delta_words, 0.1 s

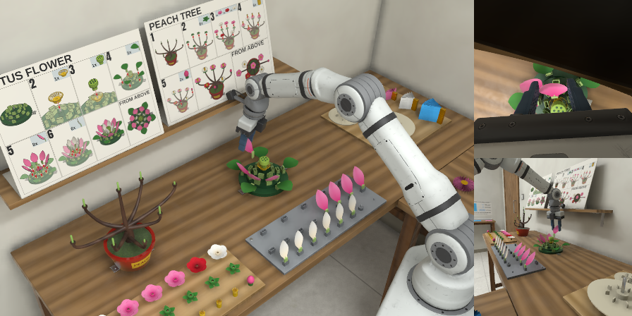R 36 1063 1386, -16 98 8, 47 0 88, 43. Camera 1188, 0 63 78, 100 -1 0

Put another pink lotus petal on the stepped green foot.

R left 5 down 34 away 7 tipaway 0 close 2
